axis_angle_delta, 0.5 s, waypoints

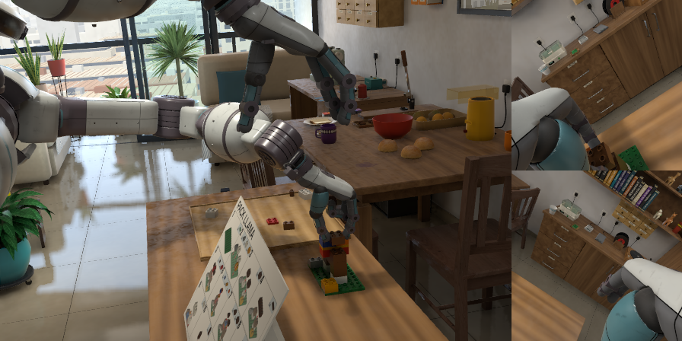R 602 -348 502, 0 0 -100, 100 0 0, 119, tips 21 -14 152, 30 130 154, 6 130 155. L 786 24 131, 1 0 -100, -100 3 0, 13, tips 22 -35 153, 24 -81 154, 9 -55 78. Base. Camera 391 -1149 684, 17 94 -30, 98 -21 -7

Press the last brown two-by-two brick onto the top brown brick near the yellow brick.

right position: 0.0 0.0 0.0; thumb: 0.0 0.0 0.0
left position: 0.0 0.0 -1.3; gripper: 0.0; thumb: 0.2 -1.7 -0.5; index: 0.2 1.7 -0.5; middle: 0.0 0.1 0.1
base: 0.0 0.0 0.0
